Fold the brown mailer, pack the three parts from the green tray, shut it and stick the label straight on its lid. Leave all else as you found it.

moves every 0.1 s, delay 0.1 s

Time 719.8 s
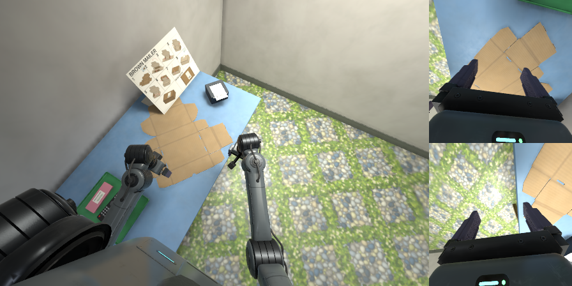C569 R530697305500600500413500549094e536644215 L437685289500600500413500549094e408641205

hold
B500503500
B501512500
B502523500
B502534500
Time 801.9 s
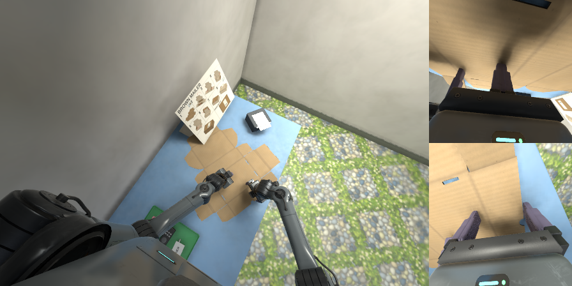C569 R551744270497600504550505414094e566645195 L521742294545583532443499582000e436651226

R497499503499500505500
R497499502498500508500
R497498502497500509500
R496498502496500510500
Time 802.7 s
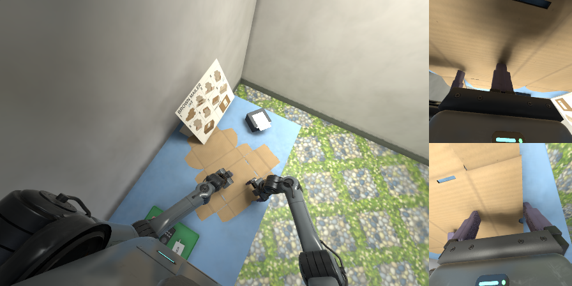C569 R550743270479598495554507416094e569640207 L521742294545583532443499582000e436651226

R496493501508495505500
R497491501508497506500
R498490501508498507500
R498490502507499507500
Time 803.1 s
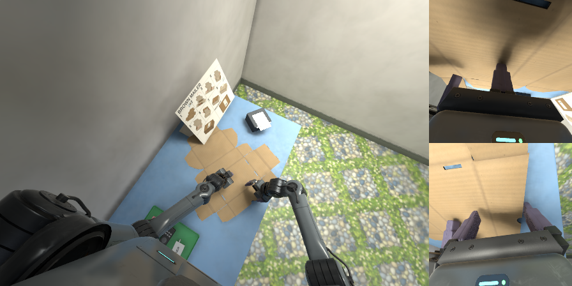C569 R550740269472596502559519422094e573640202 L521742294545583532443499582000e436651226

R498490502506500507500
R498489503506500508500
R498488503506500508500
R497487504506500507500
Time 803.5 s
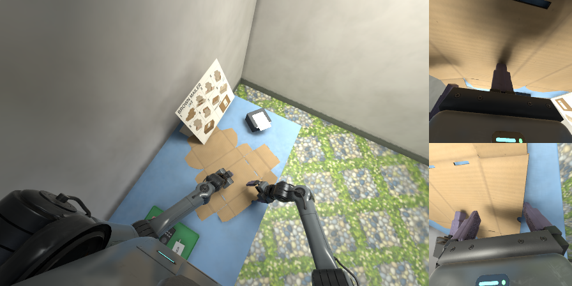C569 R550736269461592510556532424094e576640196 L521742294545583532443499582000e436651226

R497485505505500507500
R496485507503501507500
R495486509500501506500
R493486511499501505500
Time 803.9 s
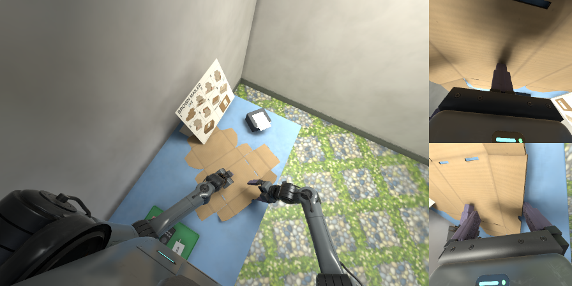C569 R549731271453587514552540425094e578639194 L521742294545583532443499582000e436651226

R492486513499502504500
R490488516499503503500 L496516494
R489490518499503501500 L495516494
R489492518498503500500
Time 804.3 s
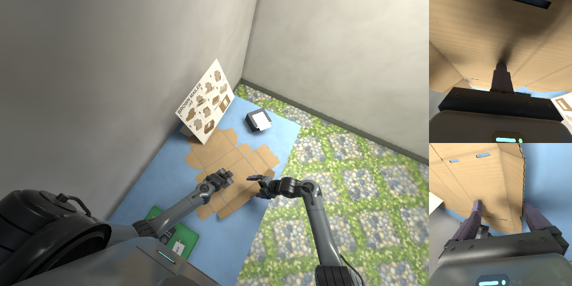C569 R547726276450585513547540421094e578638199 L521742294545583532443499582000e436651226

R488495519498503499500
R487498520498504498500 L495516495
R488500519499506498500
R488503518
